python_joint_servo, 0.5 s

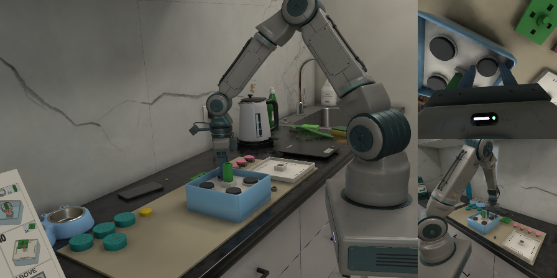R joints 49 32 31 115 -25 41 -7, 473 -183 90, -1 0 -100, 9 -100 0, 53. Torso joints 555. Base. Camera 260 975 506, 21 -95 -25, -98 -20 -7
arm.servo_j([0.853, 0.559, 0.543, 2.001, -0.436, 0.708, -0.127])
arm.gripper.move(0.053)
torso.move(0.555)
base.move(0.000, 0.000, 0.000)

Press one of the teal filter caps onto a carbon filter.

arm.servo_j([0.824, 0.536, 0.570, 1.942, -0.398, 0.790, -0.128])
arm.gripper.move(0.056)
